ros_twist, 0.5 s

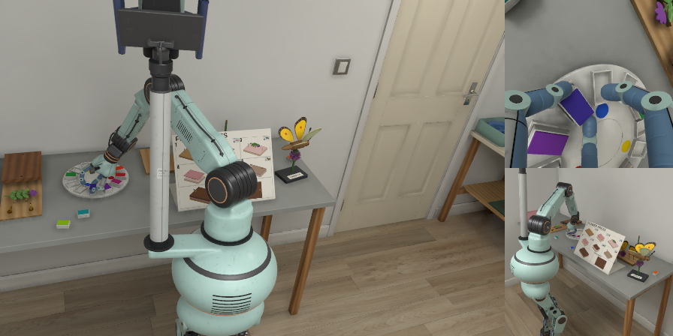R 418 481 46, 0 55 -83, 86 42 28, 41, tips 0 -30 147, 21 12 144, -27 17 146. Base. Camera -1079 207 1113, 82 -20 -54, -16 -98 12

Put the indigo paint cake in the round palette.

twist: {linear: {x: 0.000, y: -0.001, z: -0.008}, angular: {x: 0.00, y: 0.00, z: 0.00}}
gripper: {position: 0.026}
thumb: {thumb_x: 0.000, thumb_y: 0.000, thumb_z: 0.000}
index: {index_x: 0.000, index_y: 0.000, index_z: 0.000}
middle: {middle_x: -0.002, middle_y: -0.002, middle_z: 0.000}
cmd_vel: {linear: {x: 0.000, y: 0.000}, angular: {z: 0.000}}
